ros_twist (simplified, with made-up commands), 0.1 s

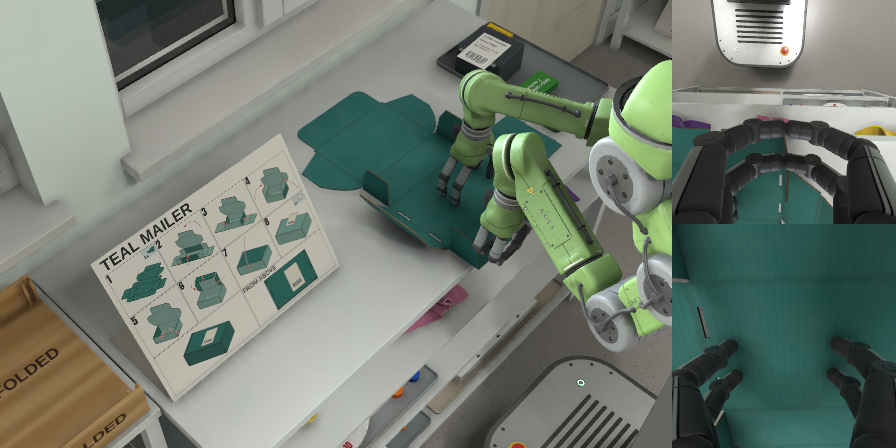R 494 -25 17, 1 0 -100, 0 100 0, 93, tips 19 -54 146, 18 55 146, -18 54 146, -18 -54 146. L 302 130 86, 0 0 -100, -1 100 0, 0, tips 18 7 131, 18 -5 131, -18 -6 131, -18 6 131. Base. Camera -204 1071 1370, 46 -46 -76, -71 -70 0

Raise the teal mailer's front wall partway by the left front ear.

right_twist: {linear: {x: 0.000, y: 0.000, z: 0.000}, angular: {x: 0.00, y: 0.00, z: 0.00}}
right_gripper: {position: 0.093}
right_thumb: {thumb_x: 0.000, thumb_y: 0.000, thumb_z: 0.000}
right_index: {index_x: 0.000, index_y: 0.000, index_z: 0.000}
right_middle: {middle_x: 0.000, middle_y: 0.000, middle_z: 0.000}
right_ring: {ring_x: 0.000, ring_y: 0.000, ring_z: 0.000}
left_twist: {linear: {x: 0.000, y: 0.007, z: -0.087}, angular: {x: 0.00, y: 0.00, z: 0.00}}
left_gripper: {position: 0.000}
left_thumb: {thumb_x: 0.000, thumb_y: 0.000, thumb_z: 0.000}
left_index: {index_x: 0.000, index_y: 0.000, index_z: 0.000}
left_middle: {middle_x: 0.000, middle_y: 0.000, middle_z: 0.000}
left_ring: {ring_x: 0.000, ring_y: 0.012, ring_z: -0.003}
cmd_vel: {linear: {x: 0.000, y: 0.000}, angular: {z: 0.00}}
